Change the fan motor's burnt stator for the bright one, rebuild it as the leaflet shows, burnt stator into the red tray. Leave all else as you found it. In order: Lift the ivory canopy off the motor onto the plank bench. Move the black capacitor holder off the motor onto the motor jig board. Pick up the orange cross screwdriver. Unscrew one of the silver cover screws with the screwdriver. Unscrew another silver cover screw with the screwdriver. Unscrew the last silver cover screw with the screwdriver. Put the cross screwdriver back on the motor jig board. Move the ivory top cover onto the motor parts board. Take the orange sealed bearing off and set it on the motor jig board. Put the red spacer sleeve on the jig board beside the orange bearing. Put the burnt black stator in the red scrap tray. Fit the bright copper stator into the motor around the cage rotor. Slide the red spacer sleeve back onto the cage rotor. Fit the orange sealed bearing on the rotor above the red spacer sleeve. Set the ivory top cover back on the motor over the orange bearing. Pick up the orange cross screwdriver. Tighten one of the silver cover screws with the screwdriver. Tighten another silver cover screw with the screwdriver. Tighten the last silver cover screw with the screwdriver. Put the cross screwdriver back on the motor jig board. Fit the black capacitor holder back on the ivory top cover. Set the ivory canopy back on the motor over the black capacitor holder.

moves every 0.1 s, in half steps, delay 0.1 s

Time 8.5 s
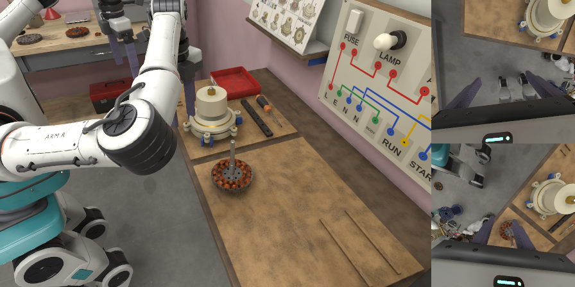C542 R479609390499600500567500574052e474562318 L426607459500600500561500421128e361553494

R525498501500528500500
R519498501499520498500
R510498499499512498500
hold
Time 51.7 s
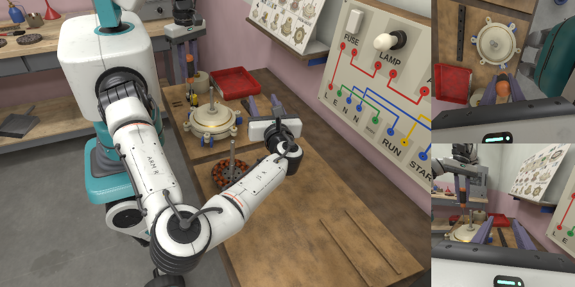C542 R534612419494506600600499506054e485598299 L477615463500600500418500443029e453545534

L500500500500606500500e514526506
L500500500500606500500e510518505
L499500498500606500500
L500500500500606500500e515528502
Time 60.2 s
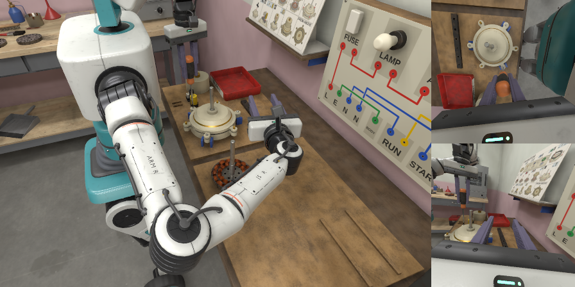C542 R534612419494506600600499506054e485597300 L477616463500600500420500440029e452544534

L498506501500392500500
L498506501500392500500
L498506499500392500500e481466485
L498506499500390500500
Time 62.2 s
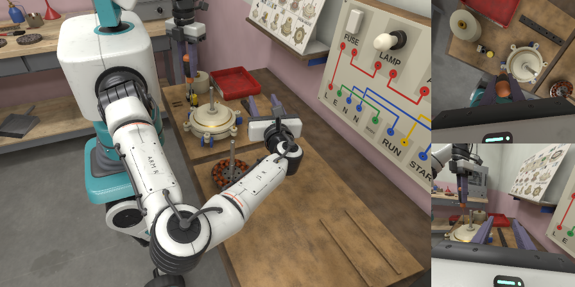C542 R534612419494506600600499506054e485597299 L477615463500600500575500433029e442528526

L500500500500606500500
L500500500500606500500e522532517
L501500502500606500500
L501500502500606500500
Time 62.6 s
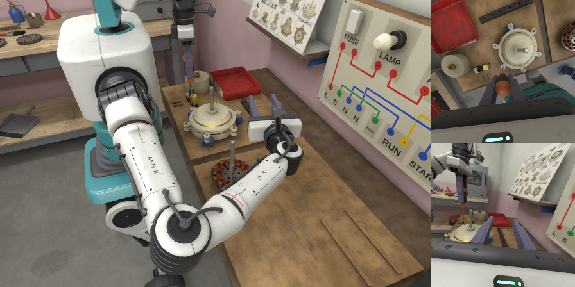C542 R534612419494506600600499506054e485598299 L477615463500600500503500400029e447536531

L499500498502604499500e522530510
L499500498502606499500
L500500500500606500500e519528507
L502500499500606500500
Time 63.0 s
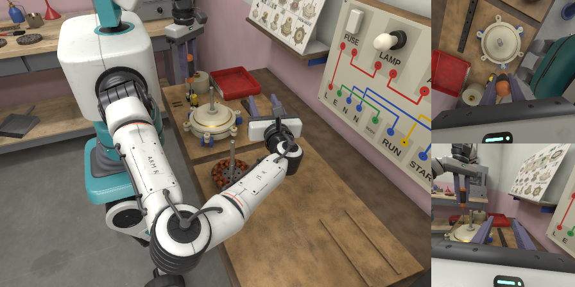C542 R534612419494506600600499506054e485598299 L477615463500600500438500421029e452543533

L500500500500606500500
L500500500500606500500e518534505
L500500500500606500500
L502500499500606500500e515526502
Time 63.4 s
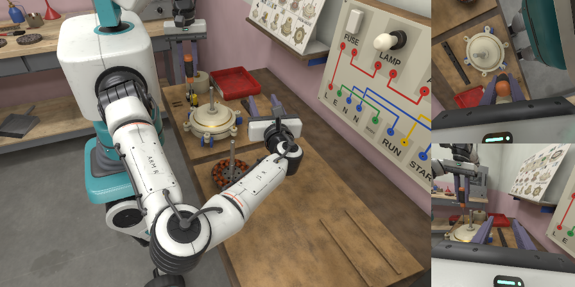C542 R534613419494506600600499506054e485598300 L477615463500600500400500490029e456550535

L502500499500606500500
L500500500500606500500
L500500500500606500500e516530499
L499500498500606500500
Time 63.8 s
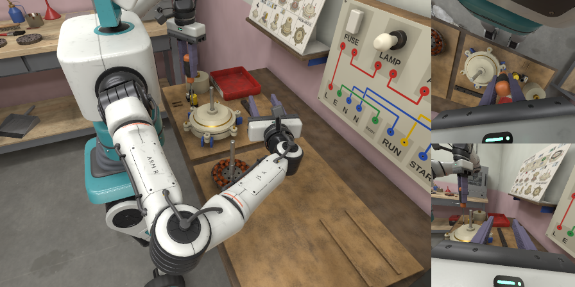C542 R534612419494506600600499506054e485598299 L478615463500600500431500572029e460557535

L499500498500606500500
L500500500500606500500e514528498
L500500500500600500500e500500500
L499506498500562500500
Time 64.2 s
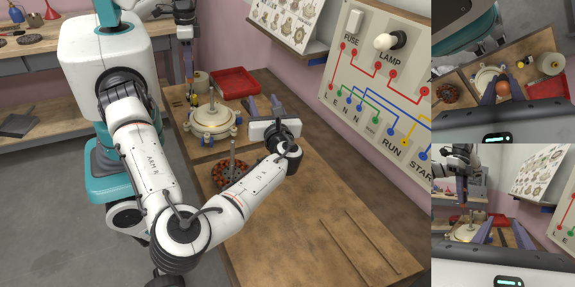C542 R534612419494506600600499506054e485598299 L477615463500600500494500600029e463564535

L496512499499514498500
L500510500500458500500e491488505
L501504502498416501500e485474500
L500504500500396500500
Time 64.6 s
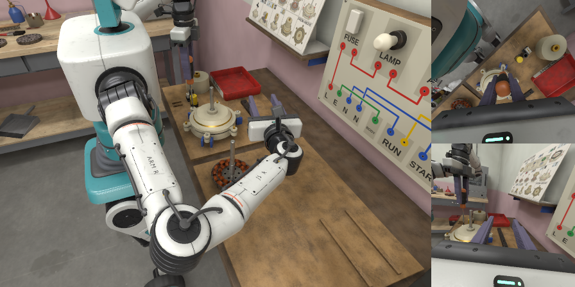C542 R534612419494506600600499506054e485598299 L477616463501600500526500597029e462562535

L500504500500392500500
L500504500500392500500e484470501
L500504500500392500500
L500504500500392500500
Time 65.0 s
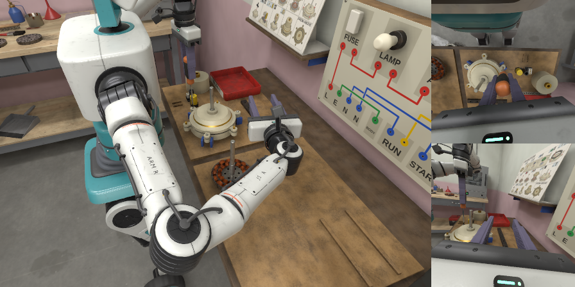C542 R534613419494506600600499506054e485598299 L477616463500600500443500582029e459556535

L500504500500390500500
L500504500500390500500
L500504500500392500500
L501506502498392501500
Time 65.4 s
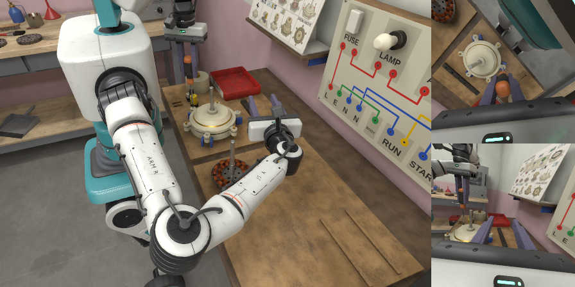C542 R534612419494506600600499506054e485598299 L477616463500600501401500516029e456550535

L501506502498392501500e478470496
L500506500500392500500
L500506500500390500500
L500506500500390500500e480466489
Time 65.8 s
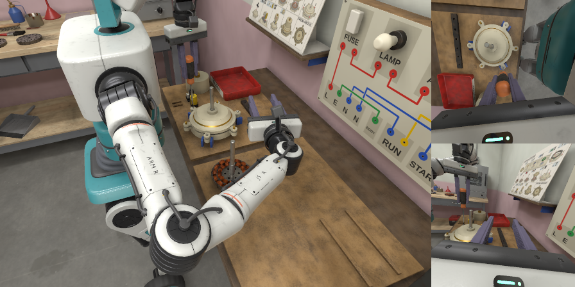C542 R534612419494506600600499506054e485598299 L477616463500600500420500440029e452544534

L496506501499392498500
L496506501499392498500
L499506498500392500500e480466483
L501506498501392502500
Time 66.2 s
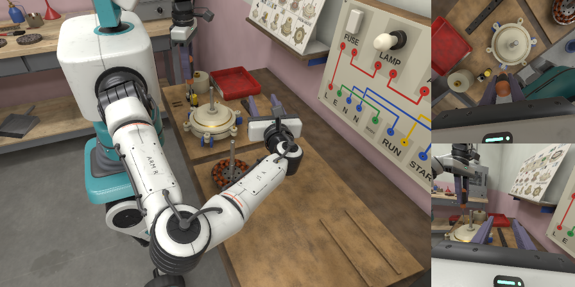C542 R534612419494506600600499506054e485598299 L477616463501600500478500402029e447537532

L499506498500392500500e479462477
L500506500500390500500
L501506502498390501500e474464474
L501506502498392501500
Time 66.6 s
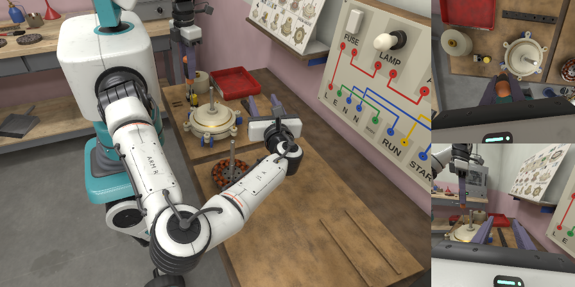C542 R534612419494506600600499506054e485598300 L477616463500600501564500423029e443529526

L496504499499400498500
L499498496502436499500
L500492500500484500500
L500490500500540500500e504510513
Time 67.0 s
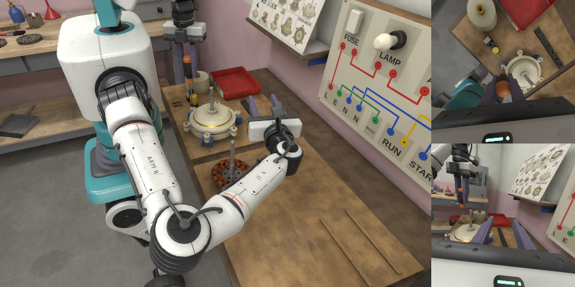C542 R534613419494506600600499506054e485598300 L477616463500600500598500479029e438522521

L498496501500584500500e517526524
L498500501500602500500
L501500502500604500500e527536528
L502500501501606502500
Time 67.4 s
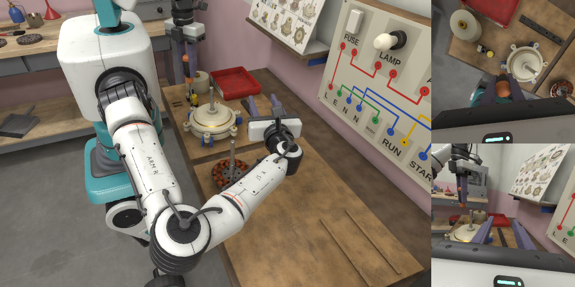C542 R534612419494506600600499506054e485598299 L477615463500600500575500434029e441527526

L502500499501606502500e525534520
L501500502500606500500
L502498501500606500500
L500500500500606500500e522530512
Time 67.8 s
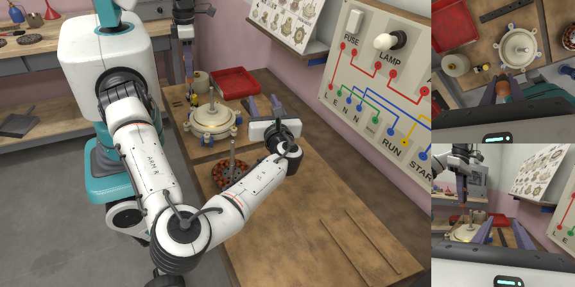C542 R534613419494506600600499506054e485598299 L477615463500600500514500401029e446535531

L502500499500606500500
L500500500500606500500
L502500499500606500500e519532509
L502500499500606500500
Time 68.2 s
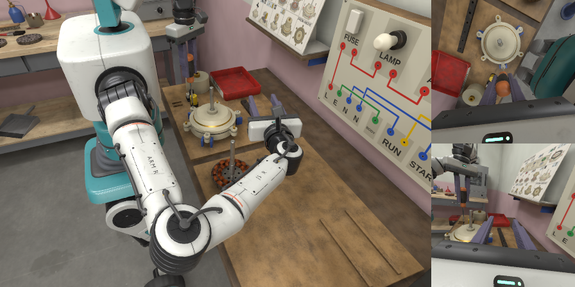C542 R534612419494506600600499506054e485597299 L477614463500600500431500428029e451543534

L499500498502606499500
L500500500500606500500e516528506
L500500500500606500500e509516503
L499500498500606500500
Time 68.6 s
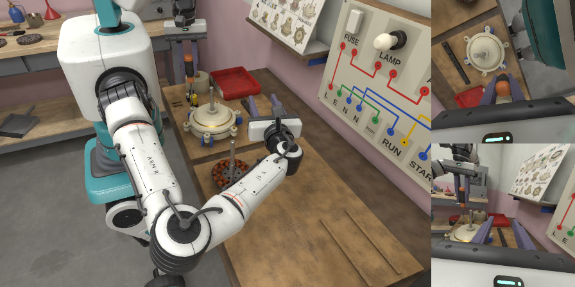C542 R534612419494506600600499506054e485598299 L478614463500600500400500500029e456550535

L498500501499606498500e511524503
L500500500500606500500
L500500500500606500500
L499500498500606500500e516530499
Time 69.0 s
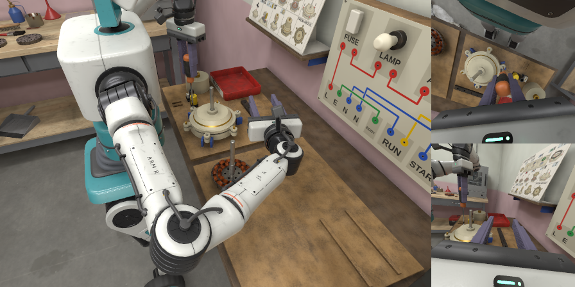C542 R534612419494506600600499506054e485598299 L477614463500600500431500572029e458555535

L499500498500606500500
L500500500500606500500e514526498
L500500500500600500500
L500500500500562500500
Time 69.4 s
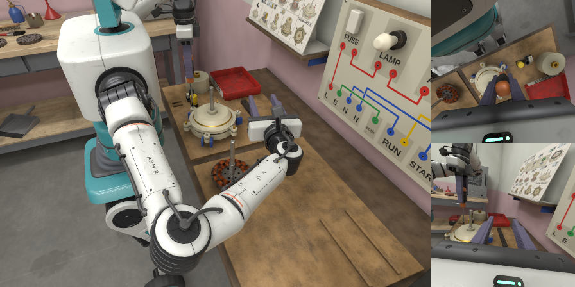C542 R534612419494506600600499506054e485598299 L477614463500600500504500600029e462561535

L498500501500522500500
hold
hold
L500508500
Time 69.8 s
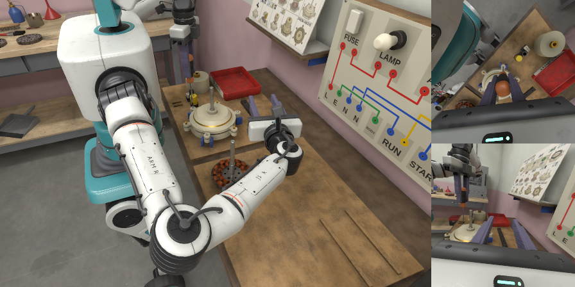C542 R534612419494506600600499506054e485598299 L477614463500600500532500595029e463564535

L500514500500492500500
L500510500500454500500
L500504500500414500500e488476501
L500504500500396500500
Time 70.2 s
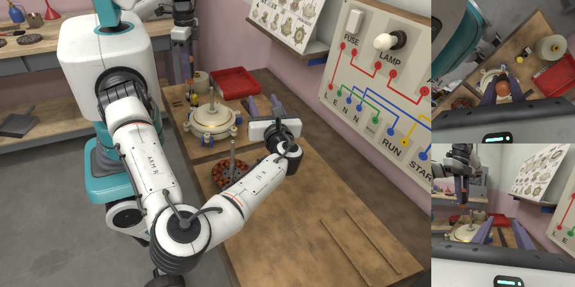C542 R534612419494506600600499506054e485598300 L477616463500600500518500598029e463564535

L500504500500394500500
L500504500500394500500e485468500
L500504500500392500500
L500504500500392500500
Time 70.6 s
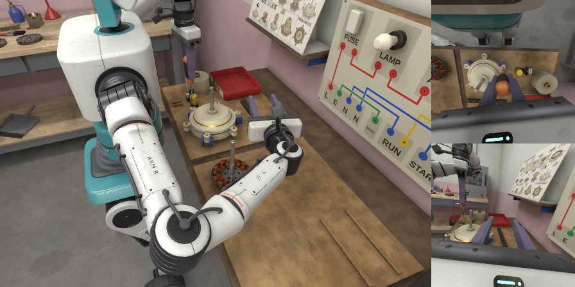C542 R534612419494506600600499506054e485598299 L477616463500600500443500582029e460557535

L500504500500392500500e483470499
L500504500500392500500
L500504500500392500500e480468497
L500506500500392500500
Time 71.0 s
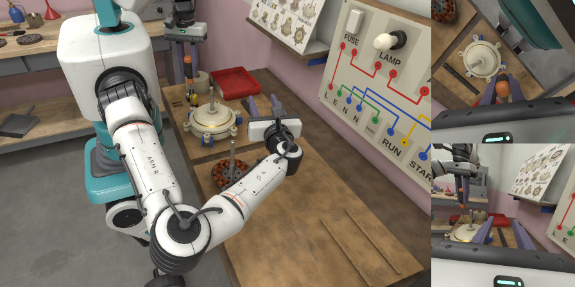C542 R534613419494506600600499506054e485598300 L477616463500600500403500526029e456550535

L500506500500392500500e480468495
L500506500500392500500
L500506500500392500500
L500506500500392500500e479466492
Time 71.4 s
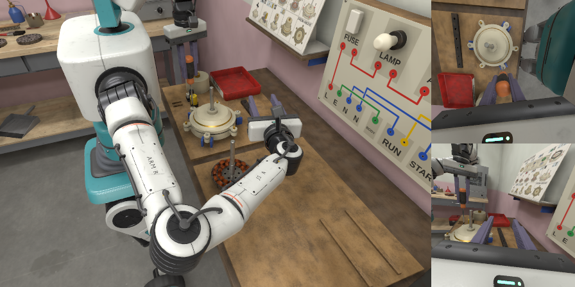C542 R534612419494506600600499506054e485598299 L477616463500600501415500448029e452543533

L498506501499392498500
L498506501499392498500
L500506500500394500500e477466486
L501506502498394501500
